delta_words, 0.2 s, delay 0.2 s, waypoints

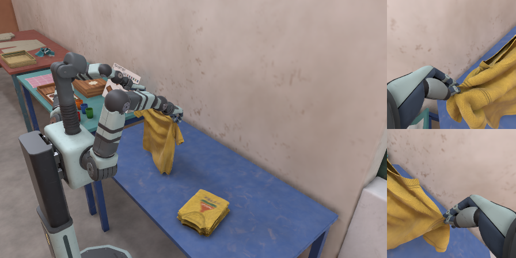R -82 773 1393, -1 97 26, 71 -18 68, 0, tips 10 36 105, 19 41 105, 2 43 106, -11 38 102. L -270 773 1620, 25 97 -5, -78 17 -60, 0, tips 15 -36 104, 19 -45 106, 4 -39 105, -10 -38 102. Base. Camera 1151, 1 51 86, 100 -2 0

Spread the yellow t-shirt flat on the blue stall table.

R left 12 up 57 near 15 tipaway 0t505521491i497487494m501491496r500500500 L left 15 up 58 near 12 tipaway 1 tipright 2t504461472i496527485m501512492r500500500 B501500500
